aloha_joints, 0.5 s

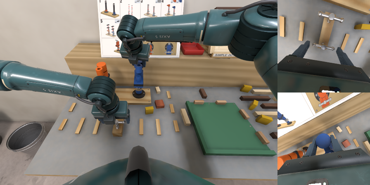R joints 107 4 -106 73 -103 78 86, 602 -1 220, 53 -14 -84, -26 -96 0, 43. L joints 95 34 -105 126 -106 79 94, 371 93 94, 20 0 -98, 0 -100 0, 90. Torso joints 369. Base. Head 0 44. Camera 112 0 501, 72 0 -69, 0 -100 0
[1.653, 0.595, -1.827, 2.194, -1.846, 1.371, 1.639, 0.82, 1.870, 0.074, -1.847, 1.275, -1.791, 1.358, 1.506, 0.39, 0.369, 0.000, 0.000, 0.000, -0.001, 0.767]

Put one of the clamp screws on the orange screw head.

[1.615, 0.588, -1.853, 2.183, -1.899, 1.351, 1.649, 0.82, 1.845, 0.072, -1.862, 1.279, -1.811, 1.339, 1.525, 0.31, 0.369, 0.000, 0.000, 0.000, -0.001, 0.767]
